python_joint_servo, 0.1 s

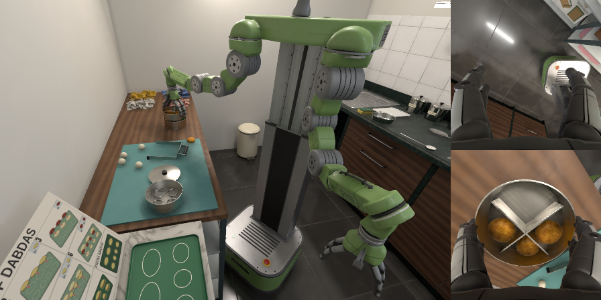R joints 93 43 26 26 141 117 -51, 53 -791 112, 0 0 -100, -17 99 0, 126, tips 19 -83 142, 18 82 142, -18 82 142, -18 -83 142. L joints 44 -20 57 76 60 -148 105, 343 453 84, 0 0 -100, 0 -100 0, 126, tips 18 74 147, 18 -74 147, -18 -74 147, -18 74 147. Torso joints 717. Base. Camera 859 406 708, -63 -56 -54, -68 73 3
right.servo_j([1.618, 0.757, 0.449, 0.452, 2.462, 2.035, -0.898])
right.gripper.move(0.126)
right.move_thumb(0.019, -0.083, 0.142)
right.move_index(0.018, 0.082, 0.142)
right.move_middle(-0.018, 0.082, 0.142)
right.move_ring(-0.018, -0.083, 0.142)
left.servo_j([0.773, -0.349, 0.989, 1.322, 1.044, -2.576, 1.841])
left.gripper.move(0.126)
left.move_thumb(0.018, 0.074, 0.147)
left.move_index(0.018, -0.074, 0.147)
left.move_middle(-0.018, -0.074, 0.147)
left.move_ring(-0.018, 0.074, 0.147)
torso.move(0.717)
base.move(0.000, 0.000, 0.000)

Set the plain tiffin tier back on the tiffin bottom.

right.servo_j([1.613, 0.759, 0.440, 0.452, 2.450, 2.022, -0.887])
right.move_thumb(0.019, -0.076, 0.145)
right.move_index(0.018, 0.069, 0.147)
right.move_middle(-0.018, 0.071, 0.147)
right.move_ring(-0.018, -0.071, 0.147)
left.servo_j([0.774, -0.348, 0.988, 1.322, 1.043, -2.575, 1.840])
